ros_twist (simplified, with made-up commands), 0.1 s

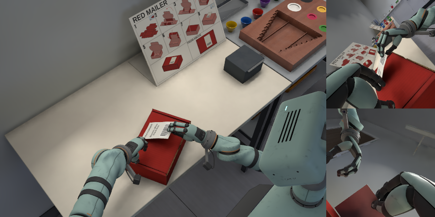R 496 -36 130, 88 36 -31, 25 21 95, 0, tips 13 35 103, 17 43 104, 3 41 105. L 505 97 124, 6 -20 -98, -30 93 -21, 30, tips 13 -18 104, 17 -61 105, 4 -61 105. Base. Camera 55 438 1116, 42 -42 -80, -72 -70 -1

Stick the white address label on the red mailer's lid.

right_twist: {linear: {x: 0.004, y: -0.002, z: -0.005}, angular: {x: 0.00, y: 0.00, z: 0.00}}
right_gripper: {position: 0.000}
right_thumb: {thumb_x: 0.000, thumb_y: 0.000, thumb_z: 0.000}
right_index: {index_x: 0.000, index_y: 0.000, index_z: 0.000}
right_middle: {middle_x: 0.000, middle_y: 0.000, middle_z: 0.000}
left_twist: {linear: {x: 0.000, y: 0.000, z: 0.000}, angular: {x: 0.00, y: 0.00, z: 0.00}}
left_gripper: {position: 0.030}
left_thumb: {thumb_x: 0.000, thumb_y: 0.000, thumb_z: 0.000}
left_index: {index_x: 0.000, index_y: 0.000, index_z: 0.000}
left_middle: {middle_x: 0.000, middle_y: 0.000, middle_z: 0.000}
cmd_vel: {linear: {x: 0.000, y: 0.000}, angular: {z: 0.00}}
